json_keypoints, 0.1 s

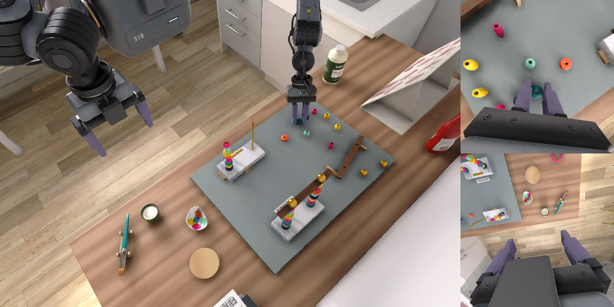R 530 -313 432, 0 0 -100, 0 -100 0, 94. L 552 229 38, 38 -32 -87, -65 -76 0, 25. Base. Camera 949 -357 894, -45 31 -84, 64 77 -6
{"right": {"points": [530.3, -313.2, 551.9, 530.3, -256.3, 431.8, 530.4, -370.3, 431.9]}, "left": {"points": [506.3, 267.3, 142.4, 537.1, 211.4, 38.4, 566.3, 245.7, 38.3]}, "base": [0.0, 0.0, 0.000]}

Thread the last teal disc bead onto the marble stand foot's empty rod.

{"left": {"points": [506.3, 264.1, 169.4, 538.0, 209.1, 65.3, 565.6, 241.6, 65.3]}, "base": [0.0, 0.1, 0.000]}
